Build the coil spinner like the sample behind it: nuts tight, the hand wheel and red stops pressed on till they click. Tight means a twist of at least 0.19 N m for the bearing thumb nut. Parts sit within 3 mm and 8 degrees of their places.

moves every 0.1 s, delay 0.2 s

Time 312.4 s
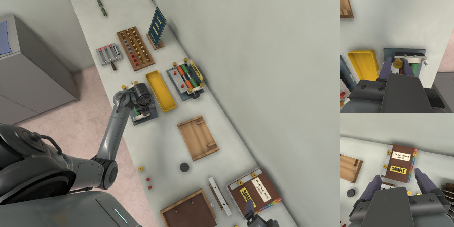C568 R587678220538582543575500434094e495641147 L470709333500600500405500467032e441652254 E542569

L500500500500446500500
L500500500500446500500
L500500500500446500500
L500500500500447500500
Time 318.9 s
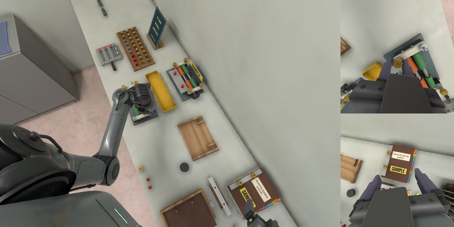C568 R587678220538582543575500434094e495641147 L470709333500600500405500532031e442651256 E542569

L500500500500446500500
L500500500500446500500
L500500500500445500500
L500500500500446500500
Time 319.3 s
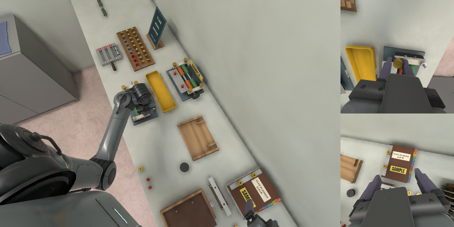C568 R587678220538582543575500434094e495641147 L470709333500600500410500457031e439652253 E542569

L500500500500446500500
L500500500500446500500
L500500500500446500500
L500500500500446501500
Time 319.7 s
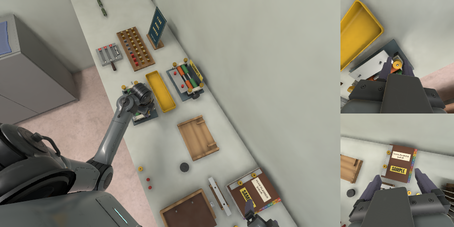C568 R587678220538582543575500434094e495641147 L470709333500600500471500404031e436652250 E542569

L500500500500446501500
L500500500500446500500
L500500500500445500500
L500500500500445500500
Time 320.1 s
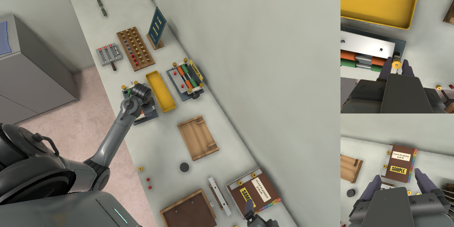C568 R587678220538582543575500434094e495641147 L470709333500600499551500414031e434652250 E542569

L500500501500446500500
L500500500500446500500
L500500500500446500500
L500500500500446500500
